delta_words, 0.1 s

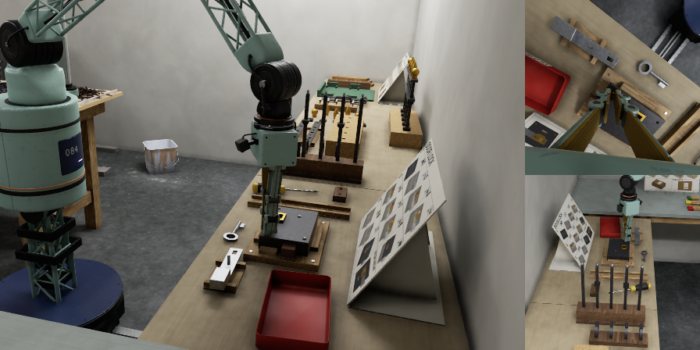R 38 519 1045, 0 100 0, -23 0 97, 10. Base. Camera 1362, 1 35 93, 100 -4 0

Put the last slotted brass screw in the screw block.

R right 0 ccw 1 close 9 B500500500
